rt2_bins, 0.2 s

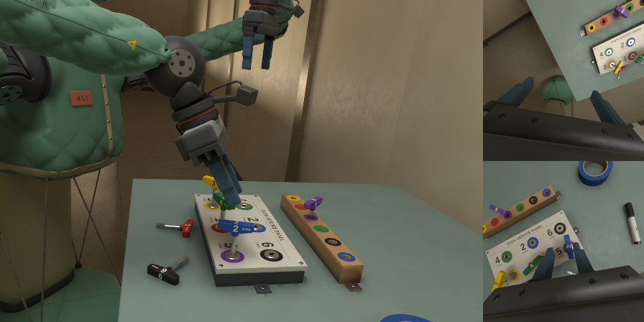R 790 -333 141, 46 19 -87, 39 -92 0, 36. L 638 61 324, 0 0 -100, 0 -100 0, 110. Camera 1025 -849 361, -38 88 -28, 90 43 11

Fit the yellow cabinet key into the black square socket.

0 115 144 147 128 129 114 171 128 128 128 128 128 128 0
